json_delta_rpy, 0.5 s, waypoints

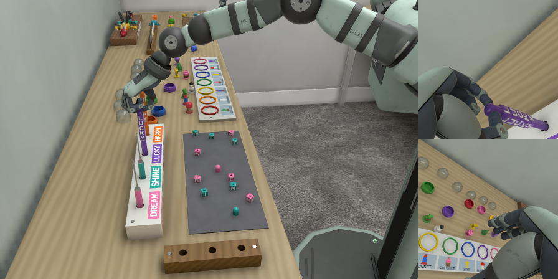R 546 -266 331, 0 0 -100, 97 -26 0, 81, tips 13 -10 103, 18 89 104, 3 90 105, -11 90 102. L 710 206 168, 0 0 -100, -87 -50 0, 4, tips 15 -27 90, 15 -50 92, 5 -37 60, -9 -35 53. Base. Camera 361 940 600, 19 -82 -54, -98 -22 -1

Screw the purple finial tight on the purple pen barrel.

{"right": {"position": {"x": 0.2, "y": 0.4, "z": -0.1}, "rotation": {"roll": -0.1, "pitch": 0.0, "yaw": 0.0}}, "left": {"position": {"x": -0.1, "y": 0.4, "z": -1.0}, "rotation": {"roll": 0.0, "pitch": 0.1, "yaw": 0.0}, "grip": 0.00, "thumb": {"thumb_x": -4.8, "thumb_y": -7.1, "thumb_z": -2.0}, "index": {"index_x": 4.5, "index_y": 7.0, "index_z": -3.0}, "middle": {"middle_x": -0.1, "middle_y": -0.1, "middle_z": -0.6}, "ring": {"ring_x": 0.0, "ring_y": 0.0, "ring_z": -0.5}}, "base": {"forward": 0.1, "left": -0.1, "turn_left": -0.1}}
